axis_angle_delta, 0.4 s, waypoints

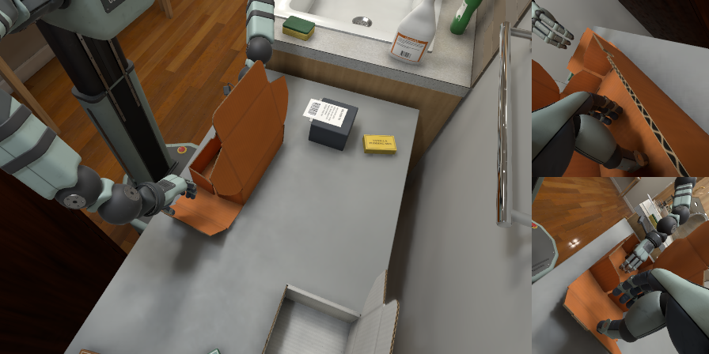R 404 -311 111, 6 6 -100, 3 100 6, 39, tips 12 13 105, 19 65 107, 3 64 106, -11 66 103. L 429 -44 15, 11 1 -99, -7 100 0, 64, tips 12 -2 104, 17 -80 105, 4 -78 105, -11 -79 102. Base. Camera 737 -546 773, -23 49 -84, 91 43 0

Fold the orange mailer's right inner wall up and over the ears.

right position: -1.4 -7.1 -1.1; rotation: 0.95 0.32 0.07 8.7; gripper: 5.2; thumb: 0.0 -0.6 -0.1; index: -0.2 0.6 -0.1; middle: 0.0 0.6 -0.1; ring: 0.1 0.6 -0.1
left position: -0.1 0.4 -0.9; rotation: 0.98 0.17 0.14 1.4; gripper: 6.4; thumb: 0.0 0.1 0.0; index: 0.0 0.2 0.0; middle: 0.0 0.0 0.0; ring: 0.0 -0.1 -0.1
base: 0.0 0.0 0.0
